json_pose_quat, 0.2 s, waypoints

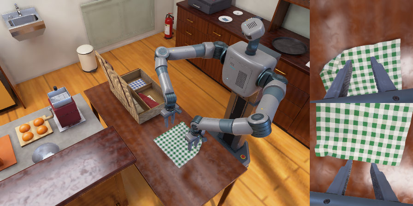R 608 -123 108, -1 1 -100, 100 2 -1, 43. L 605 125 108, 0 -2 -100, 100 2 0, 43. Base. Camera 1287 687 1403, -39 -58 -71, -82 58 -1
{"right": {"position": [0.608, -0.123, 0.108], "rotation": [0.006, -0.699, -0.715, -0.002], "gripper": 0.043}, "left": {"position": [0.605, 0.125, 0.108], "rotation": [0.006, 0.700, 0.714, -0.008], "gripper": 0.043}, "base": [0.000, 0.000, 0.000]}

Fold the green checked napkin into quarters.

{"right": {"position": [0.611, -0.120, 0.078], "rotation": [0.014, -0.704, -0.710, -0.012], "gripper": 0.047}, "left": {"position": [0.605, 0.126, 0.077], "rotation": [0.014, 0.713, 0.701, -0.013], "gripper": 0.047}}
